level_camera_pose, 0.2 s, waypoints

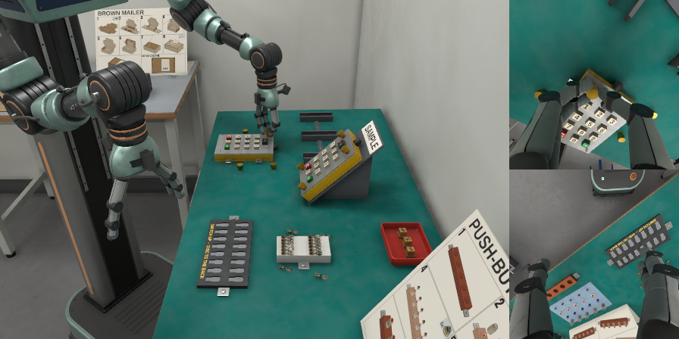R -219 477 628, 0 100 0, 61 0 80, 126, tips 0 -75 146, 12 74 147, -12 74 147. L 17 627 1213, 0 100 0, 51 0 -86, 8, tips 0 14 145, 12 -10 146, -12 -13 146. Base. Camera 679, -2 54 84, 100 4 0
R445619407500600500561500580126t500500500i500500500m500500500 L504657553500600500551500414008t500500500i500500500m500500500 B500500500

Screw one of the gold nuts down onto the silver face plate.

L504657553500600500542500409000t500493498i500504499m500506498
